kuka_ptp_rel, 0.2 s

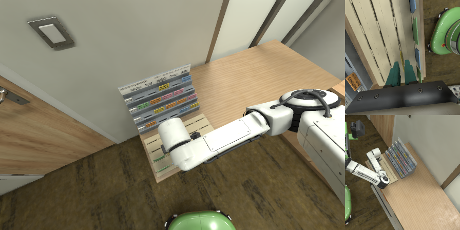R joints 33 68 -122 135 52 -85 -2, 611 178 63, 0 0 -100, -93 -37 0, 16. Torso joints 521. Base. Head -4 62. Camera 506 190 596, 47 -4 -88, -8 -100 0

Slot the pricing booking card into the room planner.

PTP_REL {A1 -0.08, A2 -0.34, A3 -0.42, A4 -0.54, A5 -0.47, A6 0.29, A7 -0.15}
